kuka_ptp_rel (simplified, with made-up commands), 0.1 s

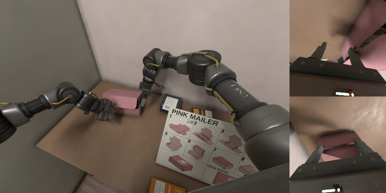R joints 87 11 -104 54 -68 15 64, 647 -123 91, 0 22 -98, -95 31 7, 99. L joints 72 27 -85 88 -56 -3 31, 562 60 76, 9 -53 -84, 90 -32 30, 70. Torso joints 757. Base. Camera 125 -16 655, 68 -15 -72, -22 -98 0

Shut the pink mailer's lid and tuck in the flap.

R: PTP_REL {A1 -0.15, A2 1.07, A3 0.84, A4 3.65, A5 0.74, A6 -3.83, A7 2.33}
R: GRIP(100.0)
L: GRIP(70.4)
